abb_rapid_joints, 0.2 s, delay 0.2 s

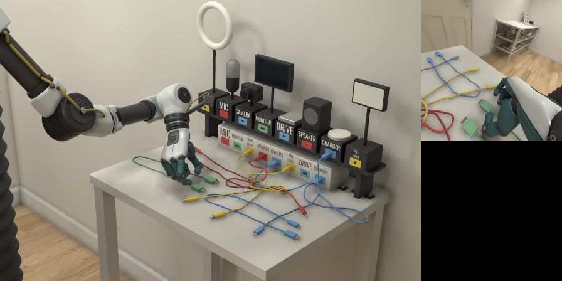R joints 13 32 67 -1 -113 167, 288 -591 25, 4 -42 -91, -100 -8 -1, 26, tips 16 18 106, 16 75 108, 6 43 75, -10 40 67, -22 39 60. Torso joints 422. Base. Camera -1058 -1269 809, 83 39 -41, 43 -90 1
MoveAbsJ [12.8,31.8,67.3,-1.2,-112.6,167.3], vmax, fine, tool0;
g_MoveTo 25.9;
Set_thumb [16.2,18.2,106.1];
Set_index [16.2,74.7,108.0];
Set_middle [6.3,43.5,74.5];
Set_ring [-9.8,40.2,66.6];
Set_little [-21.5,39.0,60.0];
Set_torso [422.1];
Set_base [0.0,0.0,0.0];

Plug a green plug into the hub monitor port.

MoveAbsJ [10.7,31.6,70.9,-2.9,-112.5,164.1], vmax, fine, tool0;
g_MoveTo 25.7;
Set_thumb [16.4,18.2,106.1];
Set_index [15.8,74.7,107.9];
Set_middle [6.3,43.5,74.6];
Set_ring [-9.9,40.2,66.7];
Set_little [-21.4,39.1,60.1];
